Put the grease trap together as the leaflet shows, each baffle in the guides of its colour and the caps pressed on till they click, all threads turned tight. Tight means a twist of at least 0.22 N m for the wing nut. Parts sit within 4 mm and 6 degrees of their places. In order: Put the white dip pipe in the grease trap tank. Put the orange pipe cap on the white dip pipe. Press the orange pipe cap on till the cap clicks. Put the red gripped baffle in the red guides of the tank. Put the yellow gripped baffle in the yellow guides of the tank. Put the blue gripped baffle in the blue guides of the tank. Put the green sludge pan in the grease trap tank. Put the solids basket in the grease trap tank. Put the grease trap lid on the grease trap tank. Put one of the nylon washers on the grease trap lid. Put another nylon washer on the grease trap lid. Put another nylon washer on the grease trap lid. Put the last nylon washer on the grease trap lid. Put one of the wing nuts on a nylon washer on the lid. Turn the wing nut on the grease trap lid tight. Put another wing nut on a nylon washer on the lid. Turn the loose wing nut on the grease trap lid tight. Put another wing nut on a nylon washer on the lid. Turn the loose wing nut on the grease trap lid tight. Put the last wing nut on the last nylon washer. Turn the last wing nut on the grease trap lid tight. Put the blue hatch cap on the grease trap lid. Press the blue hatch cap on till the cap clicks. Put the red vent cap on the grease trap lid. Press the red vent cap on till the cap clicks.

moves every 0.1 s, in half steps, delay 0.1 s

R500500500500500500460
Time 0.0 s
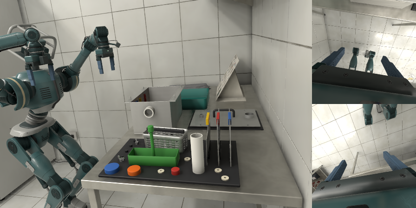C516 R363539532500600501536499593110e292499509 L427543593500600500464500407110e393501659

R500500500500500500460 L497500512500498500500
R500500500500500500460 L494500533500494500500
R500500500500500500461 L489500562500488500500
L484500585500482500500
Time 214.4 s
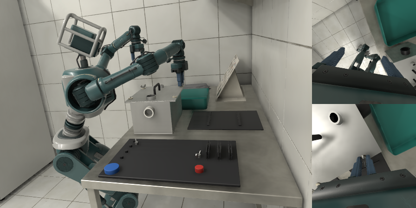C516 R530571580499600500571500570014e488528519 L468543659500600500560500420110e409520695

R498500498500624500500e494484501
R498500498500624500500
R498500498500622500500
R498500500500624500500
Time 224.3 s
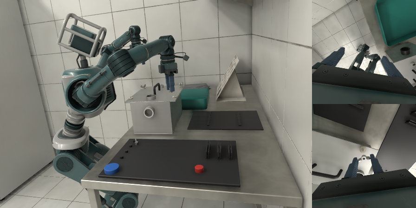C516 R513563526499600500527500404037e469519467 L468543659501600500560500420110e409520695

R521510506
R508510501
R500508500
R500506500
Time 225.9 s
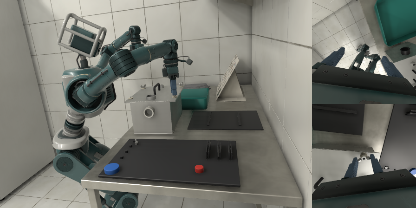C516 R516568527500600500485500401037e469518469 L468543659501600500560500420110e409520695

R500502500500576500500
hold
hold
hold
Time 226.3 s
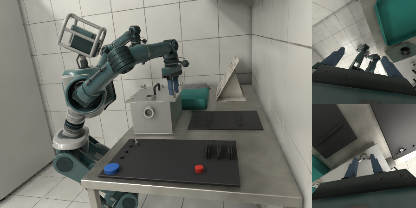C516 R516568527500600500444500417037e468517469 L467543659500600500560500420110e409520695

R498502500500500500510
R498502500500500500507
hold
hold
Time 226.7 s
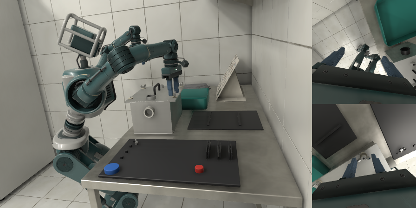C516 R516568527500600500444499417044e468517469 L468543659501600500560500420110e409520695

R511496493
R528492483
R530492480
R517496488
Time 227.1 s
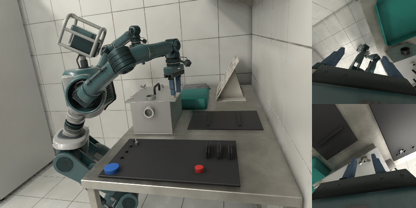C516 R519567525500600500444500417044e469517469 L468543659501600500560500420110e409520695

R513498509
R526500531
R524502533500494500500
R501500510500482500500
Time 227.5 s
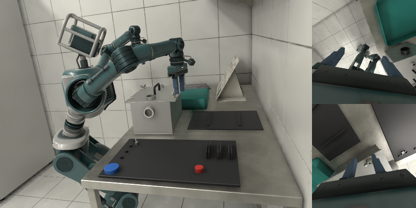C516 R524567528499600500444499417044e471517472 L468543659501600500560500420110e409520695

R475500495500472500500
R460500499500470500500e483496480
R454500516500470500500
R453500528500470500500
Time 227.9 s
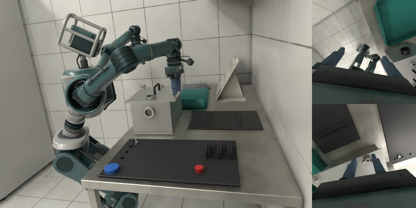C516 R519567528500600500461499408044e471517472 L468543659500600500560500420110e409520695

R458500535500468502500
R472500538500470502500
R492500533500470500500
R509500527502470500500
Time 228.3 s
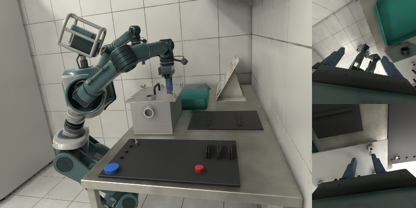C516 R512567535499600499482499402044e470516472 L468543659500600500560500420110e409520695

R526500517502468500500
R539500503500470500500
R541500491500470500500
R536500482500470500500
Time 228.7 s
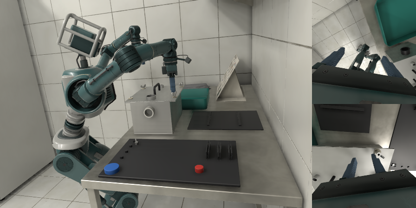C516 R517567538499600500504500400044e474517476 L467543659501600500560500420110e409520695

R523502473500468500500
R506502469500470500500
R488502467500470500500
R468500470500470498500e475502463
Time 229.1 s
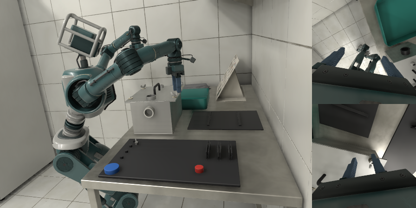C516 R520567533499600500526500403043e475520475 L468543659501600500560500420110e409520695

R453500475500468498500
R444500485500470500500
R447500496498470502500
R457500509498470502500
